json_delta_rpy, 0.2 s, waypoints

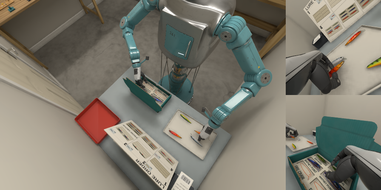R 415 -44 98, -7 54 -84, 93 35 14, 14, tips 15 26 124, 15 67 126, 6 43 74. L 434 465 28, -1 0 -100, -98 -19 1, 4, tips 18 -33 106, 18 -60 108, 7 -44 66. Base. Camera 719 345 1005, -23 -34 -91, -67 73 -11

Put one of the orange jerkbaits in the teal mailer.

{"right": {"position": {"x": -6.9, "y": 19.5, "z": 14.6}, "rotation": {"roll": -3.3, "pitch": -3.3, "yaw": 11.1}, "thumb": {"thumb_x": 0.1, "thumb_y": -0.2, "thumb_z": 0.0}, "index": {"index_x": 0.7, "index_y": -0.4, "index_z": 0.1}, "middle": {"middle_x": -0.1, "middle_y": -0.1, "middle_z": 0.0}}, "left": {"position": {"x": -7.5, "y": -28.7, "z": 22.2}, "rotation": {"roll": 1.2, "pitch": 2.5, "yaw": -7.7}, "grip": 0.02, "thumb": {"thumb_x": 0.2, "thumb_y": -1.4, "thumb_z": -0.6}, "index": {"index_x": 0.5, "index_y": 3.1, "index_z": -1.2}, "middle": {"middle_x": 0.0, "middle_y": 0.0, "middle_z": 0.4}}, "base": {"forward": -0.2, "left": 0.0, "turn_left": 0.0}}
